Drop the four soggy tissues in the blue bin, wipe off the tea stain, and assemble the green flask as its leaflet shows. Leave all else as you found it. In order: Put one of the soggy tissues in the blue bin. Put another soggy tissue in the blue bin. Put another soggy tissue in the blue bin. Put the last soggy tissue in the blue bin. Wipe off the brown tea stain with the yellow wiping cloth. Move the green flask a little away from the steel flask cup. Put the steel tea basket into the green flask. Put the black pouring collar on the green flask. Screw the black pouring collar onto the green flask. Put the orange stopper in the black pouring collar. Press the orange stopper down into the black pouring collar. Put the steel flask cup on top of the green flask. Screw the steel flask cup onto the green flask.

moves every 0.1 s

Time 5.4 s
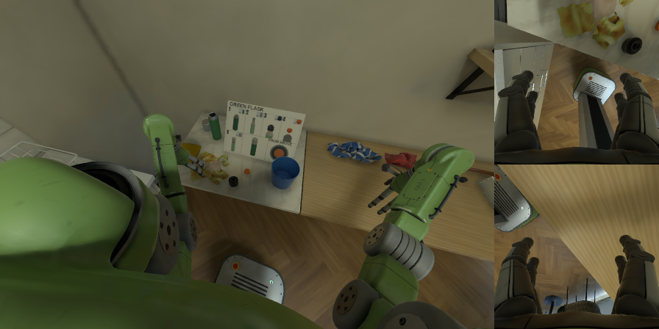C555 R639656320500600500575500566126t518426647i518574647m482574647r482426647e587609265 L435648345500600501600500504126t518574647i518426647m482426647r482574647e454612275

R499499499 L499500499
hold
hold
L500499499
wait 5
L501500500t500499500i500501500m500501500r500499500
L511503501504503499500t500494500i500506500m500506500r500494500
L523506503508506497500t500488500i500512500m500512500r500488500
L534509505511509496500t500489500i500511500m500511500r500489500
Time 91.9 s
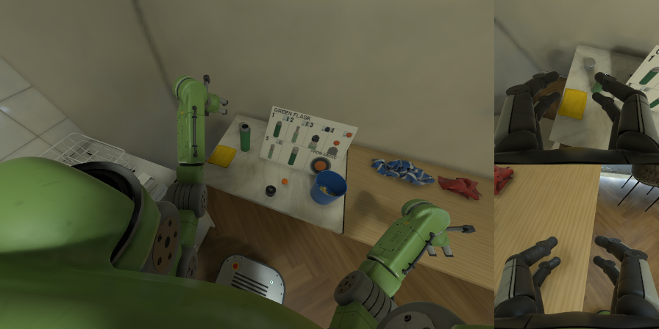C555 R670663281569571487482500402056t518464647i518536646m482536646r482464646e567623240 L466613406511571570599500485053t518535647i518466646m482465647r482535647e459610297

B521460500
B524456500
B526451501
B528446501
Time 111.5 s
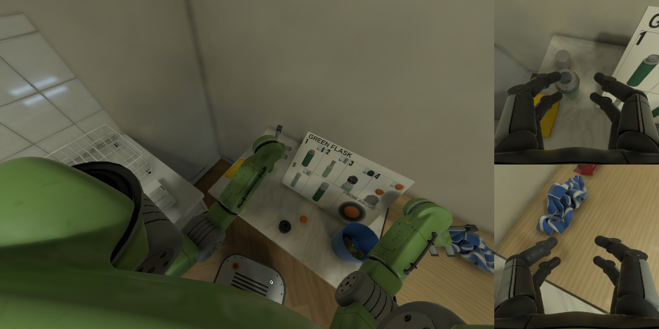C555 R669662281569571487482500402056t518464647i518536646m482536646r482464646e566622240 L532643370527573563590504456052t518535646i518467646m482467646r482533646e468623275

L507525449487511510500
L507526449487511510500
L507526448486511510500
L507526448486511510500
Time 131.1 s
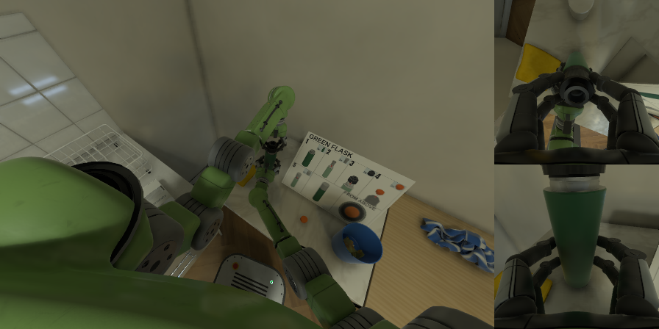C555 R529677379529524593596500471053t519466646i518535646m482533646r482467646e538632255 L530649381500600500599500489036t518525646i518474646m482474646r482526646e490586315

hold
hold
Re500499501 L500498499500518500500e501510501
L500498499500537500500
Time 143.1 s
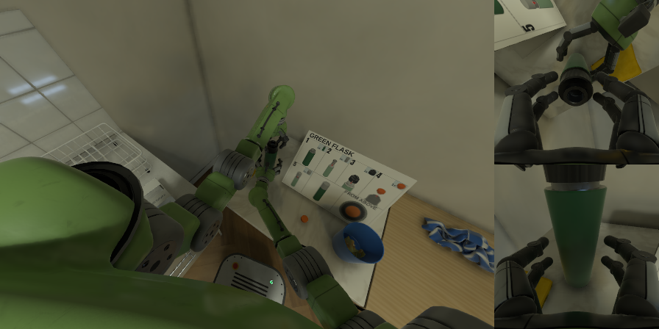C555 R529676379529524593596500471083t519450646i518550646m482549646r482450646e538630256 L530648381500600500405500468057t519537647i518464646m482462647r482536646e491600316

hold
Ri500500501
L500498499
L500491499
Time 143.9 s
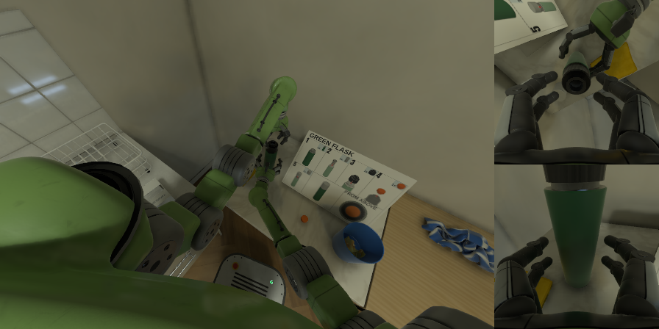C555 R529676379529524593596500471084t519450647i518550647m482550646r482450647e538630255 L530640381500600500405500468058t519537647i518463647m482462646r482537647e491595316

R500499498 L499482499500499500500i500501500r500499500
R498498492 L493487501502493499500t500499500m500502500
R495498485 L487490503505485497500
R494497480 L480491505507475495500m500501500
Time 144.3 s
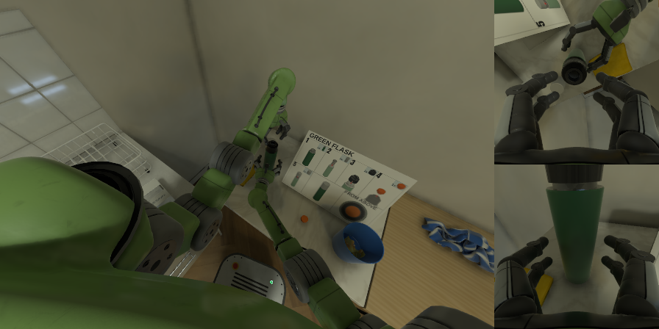C555 R528676376529524593596500471084t519450647i518550647m482550646r482450647e539630253 L528634382502600503409503458057t519536647i518464647m482464646r482536647e489593315

R493497478 L476491506507468493500
R493496478 L474491507508465491500
R494497479 L472491509508464490500
R495498481 L471492509508464488500
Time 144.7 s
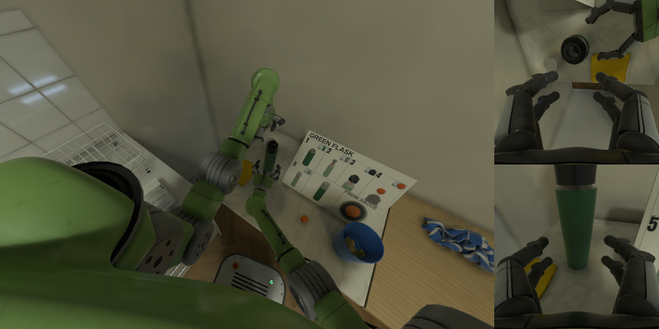C555 R526674368528524593596500471084t519450647i518550647m482550646r482450647e541631246 L517630386509598518440520422056t519536647i518464647m482464646r482536647e481597310

R497499483500501500500t500503500i500498500m500496501r500502500 L471494509507465487500
R503498483498504501500t500509500i500492500m500491501r500508500 L470496509506466485500
R512498479497509503500t500512500i500489500m500487500r500511500 L470496509506467484500
R518498474495513505500i500489500m500488500r500511500 L470497509505467483500
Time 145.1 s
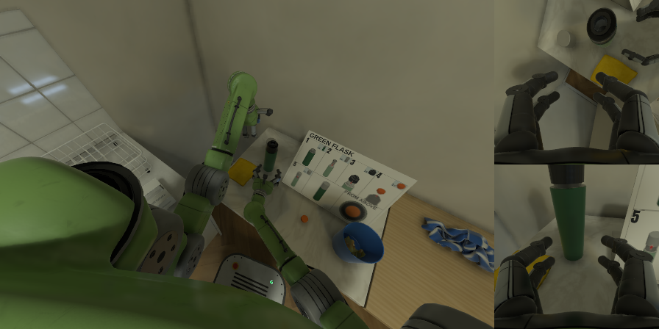C555 R527674360533527590594501465069t519458647i518543647m482542647r482457647e542630241 L505628391517593533490535407056t519536647i518464647m482464646r482536647e472602304

R522499470494515506500t500506500i500490500m500495500r500510500 L471498509505468481500
R525499467493516507500t500504500i500495500m500495500r500505500 L471500509504468480500
R525499467493517507500t500504500i500496500r500504500 L471500509503469479500
R525498467493517507500t500508499i500488498m500487498r500512498 L472500509503470477500
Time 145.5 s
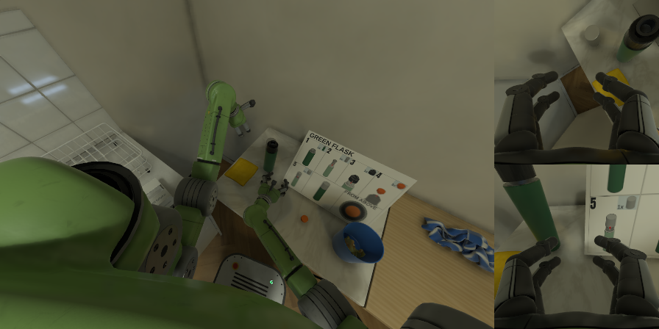C555 R537674348548539578584506446054t519465647i518535647m482534647r482465647e545627235 L493628396524585547543534416056t519536647i518464647m482464646r482536647e465607298

R525499468493517506500t500502500i500498500m500499500r500502500 L472500509502470476500
R526499467493517506500r500499500 L474501508500471476500
R526499467493517506500 L478500507499473476500
R526501467493517507500i500502500 L482500505500479480500
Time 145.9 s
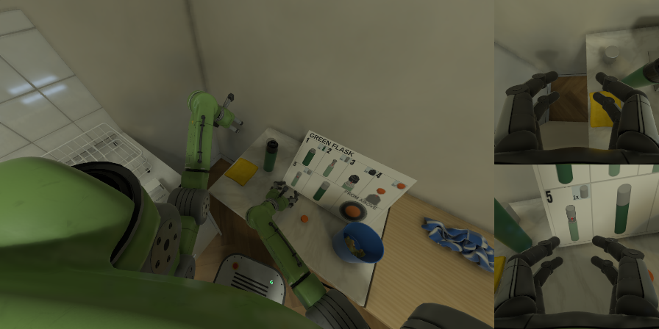C555 R548674334560551562569506428049t519467647i518532647m482532647r482468647e549624230 L483628400530575559581512443056t519536647i518464647m482464646r482536647e460611293

R526501468493517507500 L486500503500485485500
R526502468493517506500 L492500501500492492500
R526503468493517506500 L498499500500497497500
R526505467493518506500 Le500511503
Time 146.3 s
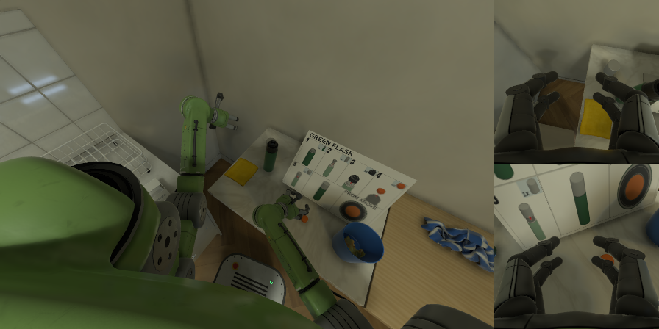C555 R558676320566562542550505414049t519467647i518533647m482533647r482467647e551621227 L479628402532571563589499455056t519536647i518464647m482464646r482536647e458612291

R525505468493517506500 L501499499
R521504474494514505500
R515504481496510504500
R508502490
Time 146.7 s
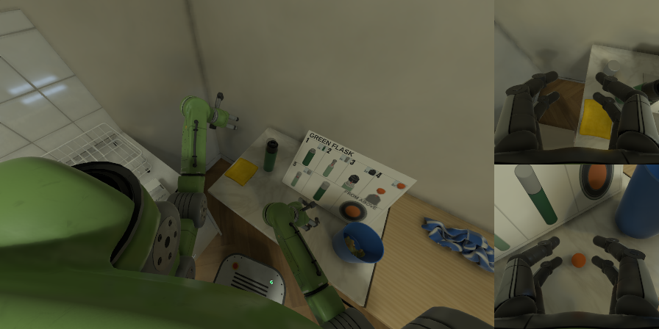C555 R567678309567570523532501405050t519467647i518533647m482533647r482467647e552619224 L479628402532571563589500455056t519536647i518464647m482464646r482536647e458614291

R503500496499502500500
hold
hold
hold
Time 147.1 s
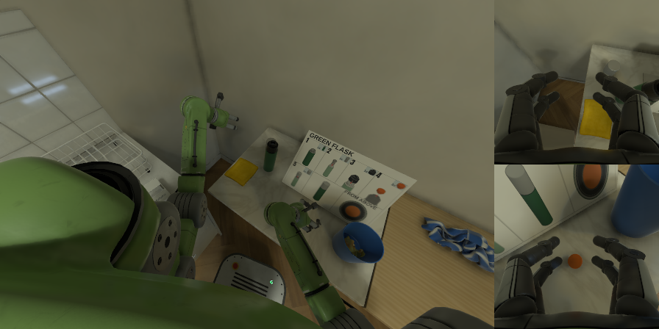C555 R567678308567571522531500405050t519467647i518533647m482533647r482467647e552619224 L479628402532571563589500455056t519536647i518464647m482464646r482536647e458614291

hold
R502507501 L492494499500498500500
R503514503 L482488499500496500500
R503517503 L470481500500494500500
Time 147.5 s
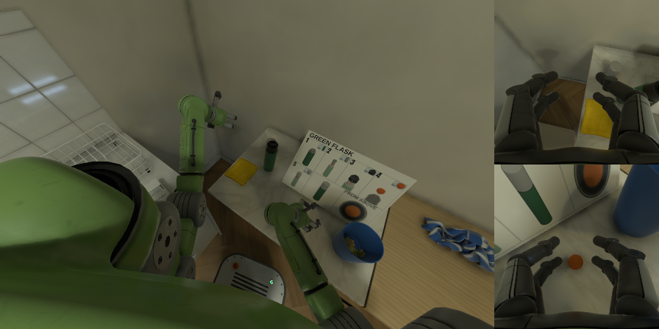C555 R568681309568571521531500405050t519467647i518533647m482533647r482467647e551621225 L476626402530571564591500457056t519536647i518464647m482464646r482536647e458613292

R501517501t500503500i500497500m500497500r500503500 L462477501500492500500
R501516499t500509500i500491500m500491500r500508500 L460475501500492500500
R500514499t500503499i500495499m500495499r500505499 L462475500501492500500
R500508499t500514496i500479494m500480494r500520494 L470481500500494500500
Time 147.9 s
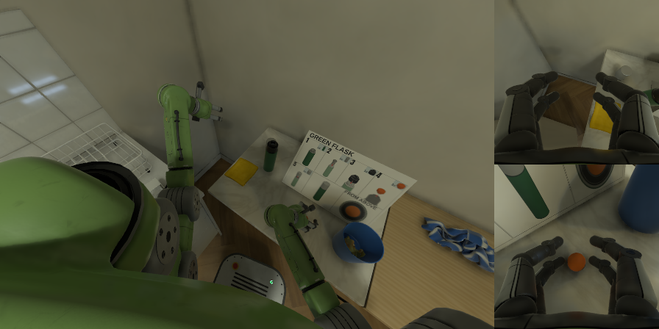C555 R569688309568570521530499405038t519473647i518527647m482527647r482473646e551623226 L460617403524570567595499468056t519536647i518464647m482464646r482536647e454608293

Rt500504500i500496500m500497500r500503500 L480486500500496501500
R501500499t500502501i500499501m500502501r500498501 L491493499
Rt500503499i500494499m500490498r500509498 L497497498
Rt500518493i500473489m500471489r500529489 L500498499500499500500
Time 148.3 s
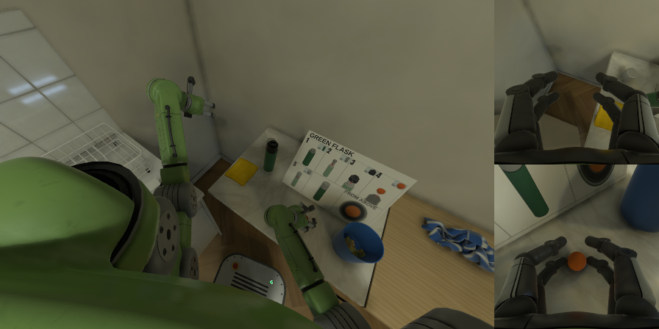C555 R569688310568571522531500405024t519479646i518519645m482522646r482477645e551623226 L454613403521571568596500471056t519536647i518464647m482464646r482536647e453607294

Rt500526488i500463480m500461480r500539480 Le499513507
Rt500493503i500511504m500501501r500500501 L501499499
Rr500499502 Le500510504
Ri500519507r500499502
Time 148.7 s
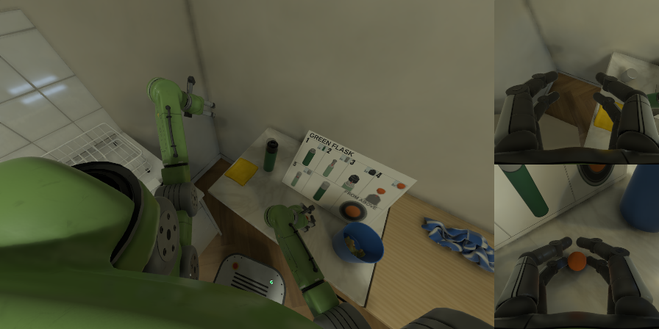C555 R569688310567571522531500405014t519483645i518513644m482523647r482478646e551623226 L454613403520571568596500472056t519536647i518464647m482464646r482536647e452609296

R500500499m500499501
hold
Rm500498500
hold
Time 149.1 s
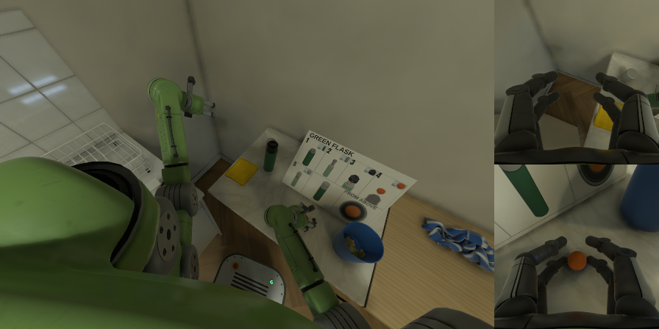C555 R569688310567571522531500405027t519478646i518521647m482523648r482477647e551623226 L454613403520571568596500472056t519536647i518464647m482464646r482536647e452609296

Rr500502499
R500498499m500498499
R499488499
R498476501500499500500m500497499r500502499
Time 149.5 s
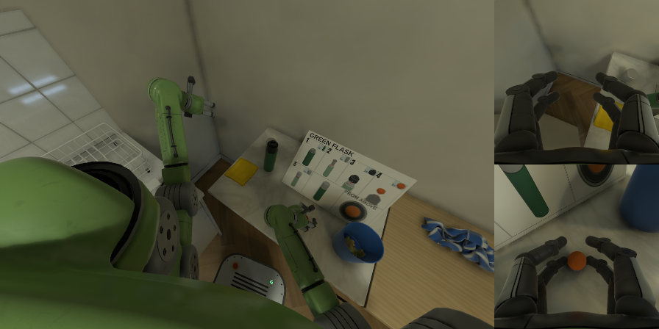C555 R568687309567571522531500405027t519478646i518521647m482523647r482477647e551623226 L454613403520571568596500472056t519536647i518464647m482464646r482536647e452609296

R492467505500497500500r500503499
R485463508500494500500
R476460514500490500500m500497499
R469460519500487500500
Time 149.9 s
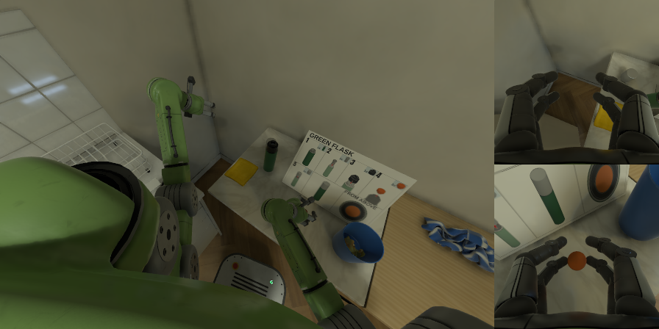C555 R562672314565571527539500408027t519478646i518521647m482522647r482478647e551618226 L454613403520571568596500472056t519536647i518464647m482464646r482536647e452609296

R466461523500487500500r500503499
R466463526500487500500m500497499
R468465530500488500500
R470467534500489500500m500496499r500504499
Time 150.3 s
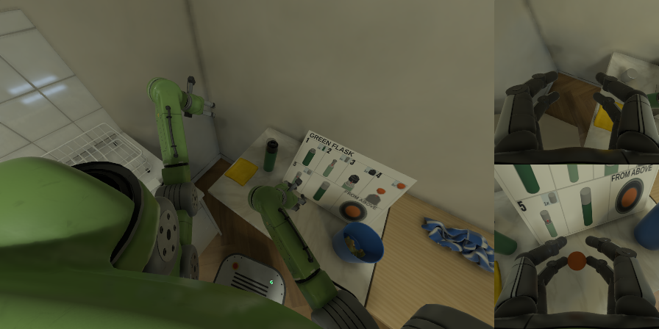C555 R548657325559571539555499417027t519478646i518521647m482522647r482478647e548614233 L454613403520571568596500472056t519536647i518464647m482464646r482536647e452609296

R472470539501491500500
R474472542501492501500
R476474544500493501500
R477476545500494501500
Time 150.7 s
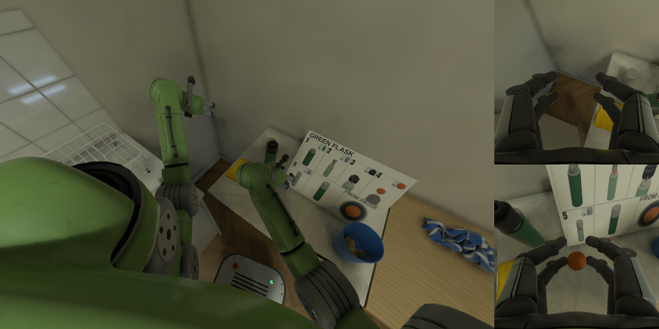C555 R537645343554571545564499424027t519478646i518521647m482522647r482478647e540611247 L454613403520571568596500472056t519536647i518464647m482464646r482536647e453609296

R478476546501494500500
R478477546501493501500
R479477544501493501500m500495499r500505499
R481478541501494501500
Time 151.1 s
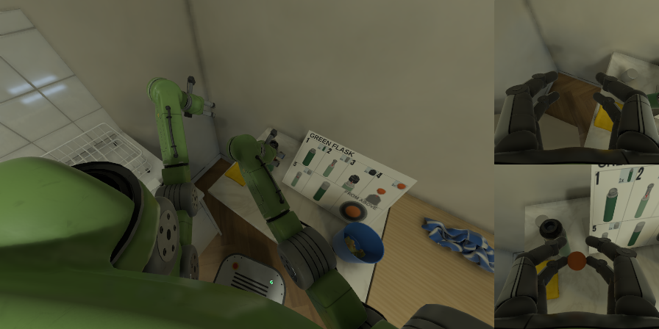C555 R528636362551571549571499429027t519478646i518521647m482522647r482478647e531604263 L454613403520571568596500472056t519536647i518464647m482464646r482536647e453609295

R485483532501495501500
R490488521
R495494510501498500500
R499498502
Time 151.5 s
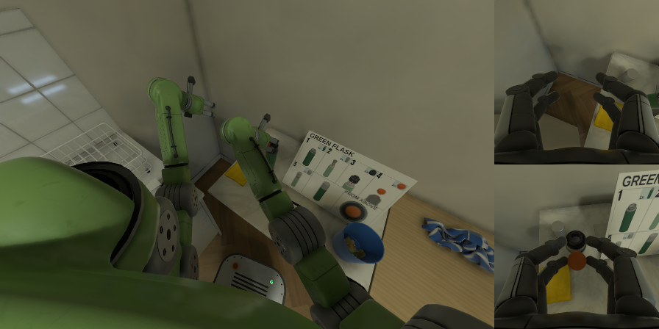C555 R523630372548571552573499432027t519478646i518521647m482522647r482478647e527599272 L454613403520571568596500472056t519536647i518464647m482464646r482536647e453609295

hold
Rr500505499
hold
Rm500495498
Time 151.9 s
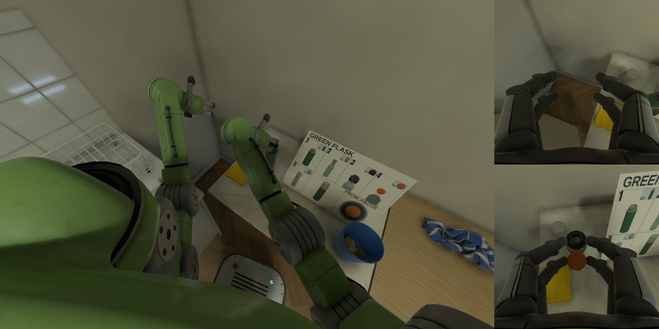C555 R522630372548570552574500433027t519478646i518521647m482522647r482478647e527599272 L454613403520571568596500472056t519536647i518464647m482464646r482536647e453609295

R504500503
R510500509
R516501515m500495499r500506499
R520501519
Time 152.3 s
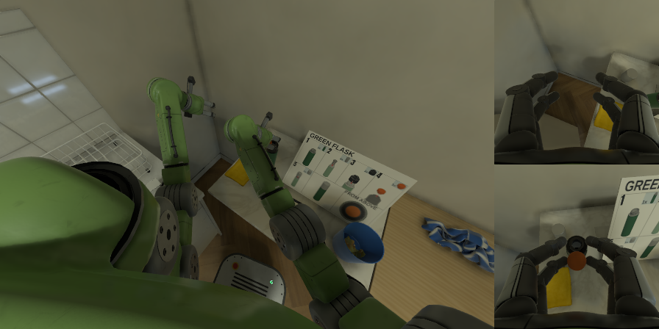C555 R526631376548571552574499433027t519478646i518521647m482522646r482478647e528599274 L454613403520571568596500472056t519536647i518464647m482464646r482536647e453609295

R519502519m500494499
R516504516
R510507509
R505509503r500506498
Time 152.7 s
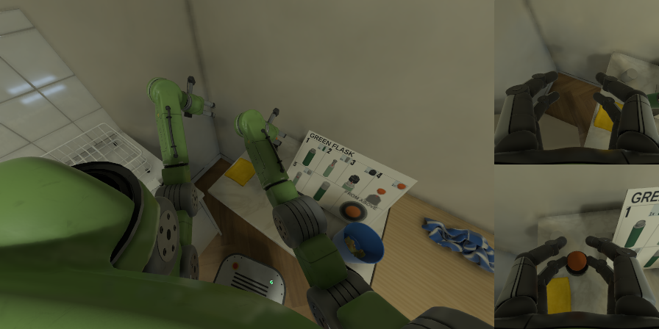C555 R532633383548571552574499432027t519478646i518521647m482522647r482478647e530599279 L454613403520571568596500472056t519536647i518464647m482464646r482536647e453609295

R502510499
R501511498
R500510498t500494500i500506500m500500499r500499498
R500506499t500493501i500508500m500503499r500496499
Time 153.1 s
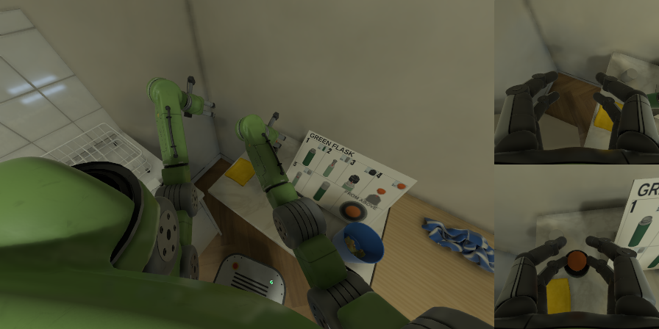C555 R532638383548571552574500433030t519477646i518523647m482522647r482478646e530601279 L454613403520571568596500472056t519536647i518464647m482464646r482536647e453609295

R501503499t500494500m500504499r500495499
Ri500503500m500505499r500495500
Rm500504501
Rm500503501r500498501
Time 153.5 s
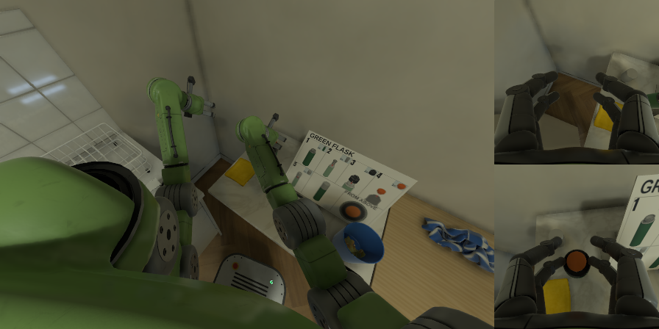C555 R532639383548570552574500433042t519471646i518529647m482527646r482473646e530601279 L454613403520571568596500472056t519536647i518464647m482464646r482536647e453609295

hold
hold
hold
R501499498
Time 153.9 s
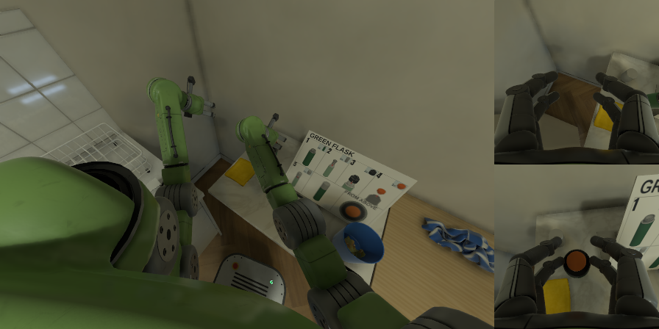C555 R532639383548571552574500433042t519471646i518529647m482529647r482471647e530601279 L454613403520571568596500472056t519536647i518464647m482464646r482536647e453609295

hold
hold
hold
hold
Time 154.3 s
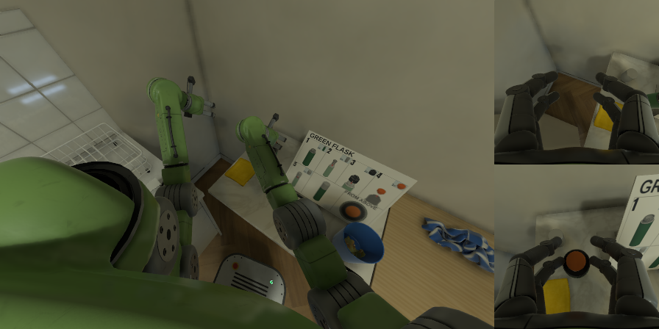C555 R533639383548571552574500433042t519471646i518529647m482529647r482471647e530601279 L454613403520571568596500472056t519536647i518464647m482464646r482536647e453609295

R500498498
R500493498
R500489498
R501486499
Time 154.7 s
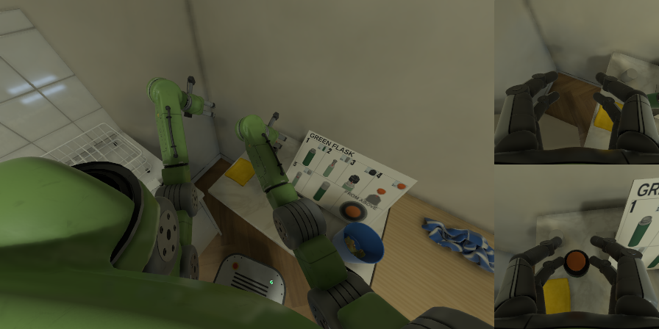C555 R532636383548570552574500433042t519471646i518529647m482529647r482471647e530601279 L454613403520571568596500472056t519536647i518464647m482464646r482536647e453609295

R501488498
R501492498
hold
hold
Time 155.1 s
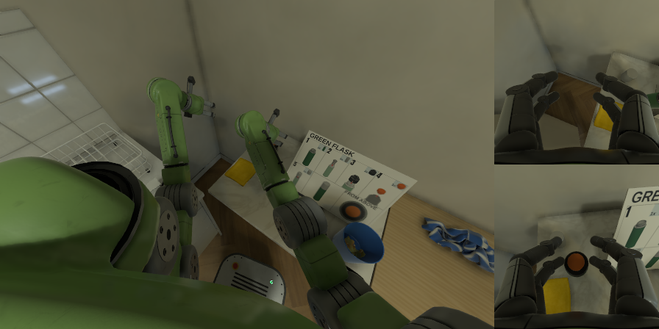C555 R532633383548571552574500433042t519471646i518529647m482529647r482471647e530599279 L454613403520571568596500472056t519536647i518464647m482464646r482536647e453609295

Rt500502500i500497500m500497500r500503500
Rt500508500i500491500m500492500r500508500
Rt500511500i500488500m500488500r500512500
Rt500512500i500488500m500488500r500512500
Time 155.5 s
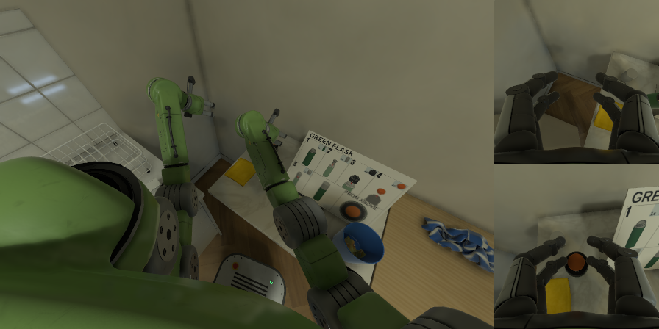C555 R532633383548571552574500433027t519478646i518521647m482522647r482478647e530599279 L454613403520571568596500472056t519536647i518464647m482464646r482536647e453609295

Rt500504499i500493498m500493498r500507498
Rt500514494i500478491m500479491r500521491
Rt500501500i500499500m500499500r500501500
Rt500509497i500487495m500487495r500513495
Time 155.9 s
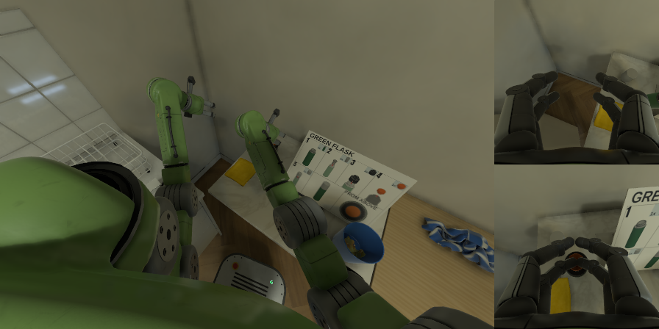C555 R532633383548571552574500433000t519490643i518506643m482507643r482493643e530599279 L454613403520571568596500472056t519536647i518464647m482464646r482536647e453609295

Rt500495503i500508504m500507504r500493504
Rt500502500i500496499m500496499r500504499
R500500499t500496503i500509504m500507503r500493503
R500505499i500506502
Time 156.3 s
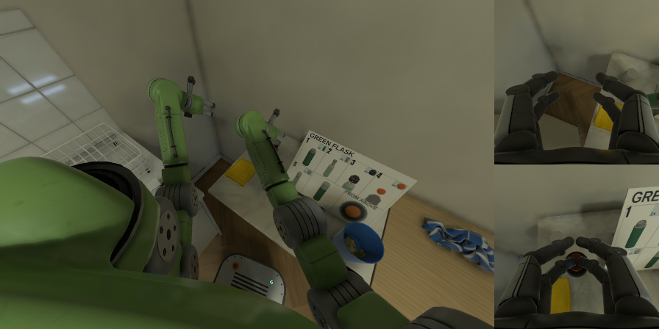C555 R532633383548571552574500433002t519489645i518507644m482508644r482492644e530599279 L454613403520571568596500472056t519536647i518464647m482464646r482536647e453609295

R501511499
R501515498
R501520497m500503501r500496501
R501520498m500503502r500496502
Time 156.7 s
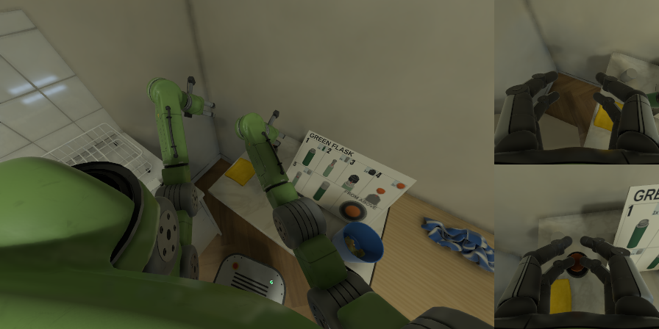C555 R532635384548569554574501433011t519487647i518513646m482512645r482489645e530601280 L454613403520571568596500472056t519536647i518464647m482464646r482536647e453609297

Rm500504502r500495502
Rm500504503r500495503
Rr500494503
R501518498m500505504r500493504
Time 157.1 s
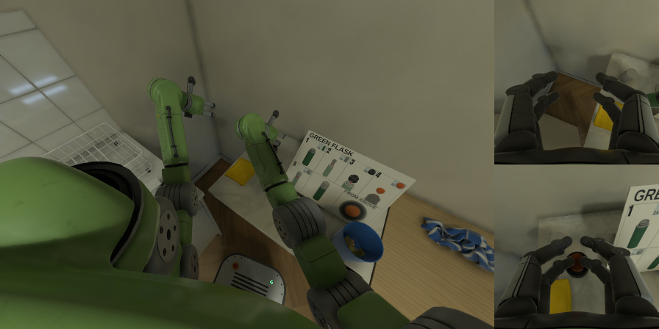C555 R532635385548569554574501433011t519486647i518513646m482512645r482489645e530601280 L454613404520571568596500472056t519536647i518464647m482464646r482536647e453609297

R501513498
R502506498498500501500m500506504r500492504
R502501498r500491504
R501496498t500498499i500502500m500509503r500489503
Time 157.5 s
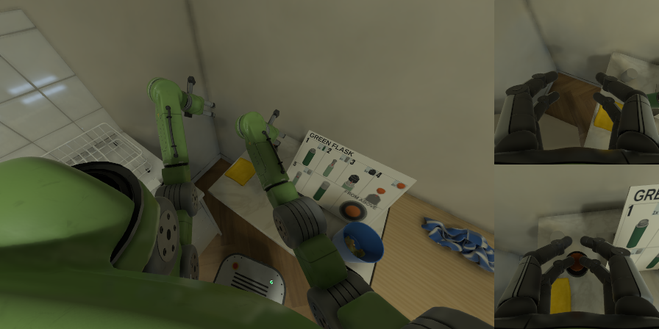C555 R532634384547571553574500433011t519486647i518513646m482512646r482488647e530600279 L454613403520571568596500472056t519536647i518464647m482464646r482536647e453609296

R501496498t500492499i500508500m500516502r500483502
Rt500487500i500513500m500519500r500478500
Rt500488500i500513500m500511498r500490498
Rm500503498r500498498
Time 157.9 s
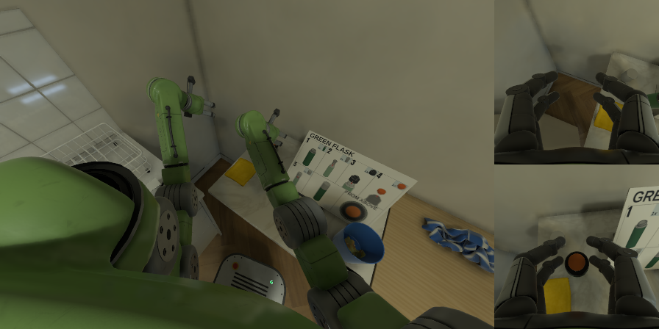C555 R532633383548571552574500433034t519474647i518525646m482530648r482468648e530599279 L454613403520571568596500472056t519536647i518464647m482464646r482536647e453609295

Ri500504500r500503499
hold
R500504499m500499500r500502500
R501509499
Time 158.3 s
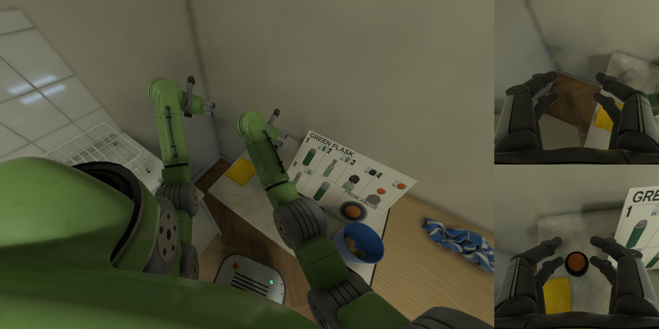C555 R532634383548571552574500433041t519472646i518528646m482529647r482471647e530600279 L454613403520571568596500472056t519536647i518464647m482464646r482536647e453609295

R501512498
R501511498
hold
R500501499
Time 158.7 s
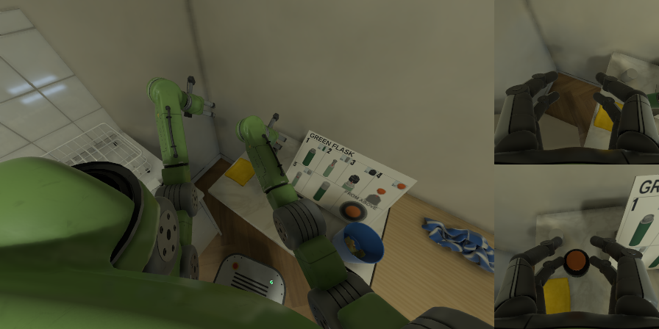C555 R532638383548571552574500433041t519472646i518528646m482529647r482471647e531602278 L454613403520571568596500472056t519536647i518464647m482464646r482536647e453609295

hold
Rt500504500i500495500m500495500r500505500
hold
Rt500504500i500495500m500495500r500505500
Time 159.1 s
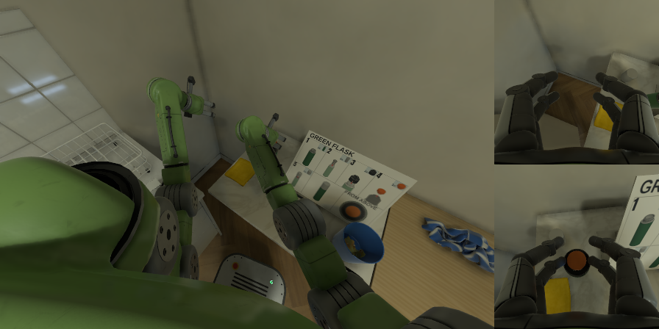C555 R532638383548571552574500433034t519475646i518525646m482525647r482475647e530602278 L454613403520571568596500472056t519536647i518464647m482464646r482536647e453609295

Rt499500500i500499500m500499500r500502500
Rt500508498i500488496m500487496r500513496
Rt500519493i500473489m500473489r500528488
Rt500527488i500463481m500462480r500539479
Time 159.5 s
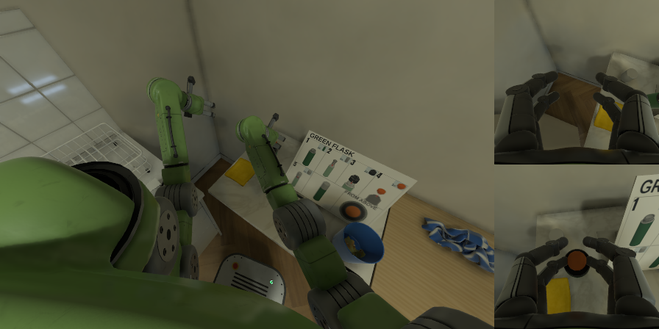C555 R532638383548571552574500433011t518485644i518512642m482521646r482479646e530602278 L454613403520571568596500472056t519536647i518464647m482464646r482536647e453609295

Rt500494503i500510504m500500501r500499501
Rm500501501
R501499498m500501501
hold
